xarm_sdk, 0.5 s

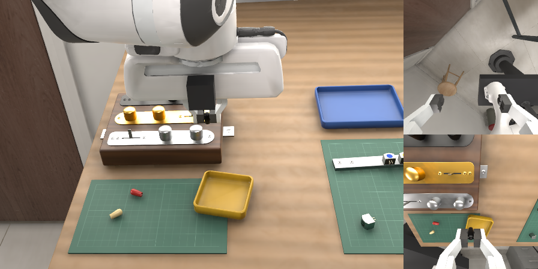R 629 -143 95, 1 0 -100, 62 -79 0, 8. L 422 574 333, 0 0 -100, 0 -100 0, 80. Camera 253 -507 488, 55 55 -63, 66 -75 -7
right.set_servo_cartesian([629.4, -143.0, 95.3, 179.9, -0.3, 38.2])
right.set_gripper_position(83)
left.set_servo_cartesian([421.5, 573.7, 333.2, 179.9, 0.0, 0.0])
left.set_gripper_position(850)

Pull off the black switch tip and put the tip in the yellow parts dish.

right.set_servo_cartesian([589.3, -209.3, 60.1, 180.0, 0.0, 38.2])
right.set_gripper_position(0)
left.set_servo_cartesian([421.6, 573.5, 333.2, 180.0, 0.0, 0.0])
